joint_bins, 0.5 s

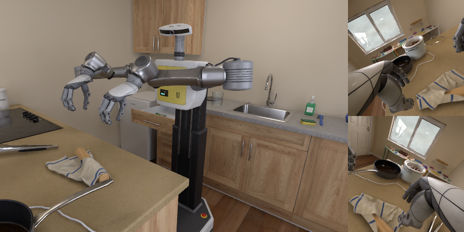R joints 69 55 -57 126 49 -84 85, 643 -107 1167, 8 17 -98, 100 1 9, 40, tips 14 22 134, 25 79 135, 7 78 135, -12 79 131. L joints 82 63 -75 128 50 -72 94, 638 116 1164, 9 -18 -98, -100 0 -9, 40, tips 14 -23 134, 25 -79 135, 6 -79 135, -11 -79 131. Torso joints 795. Base. Camera 1099 744 1400, -77 -57 -28, -60 80 4

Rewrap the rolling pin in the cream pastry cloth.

127 128 128 128 126 128 128 98 128 128 128 128 128 128 128 128 128 128 128 128 127 128 128 128 126 128 128 99 128 128 128 128 128 128 128 128 128 128 128 128 95 128 128 128
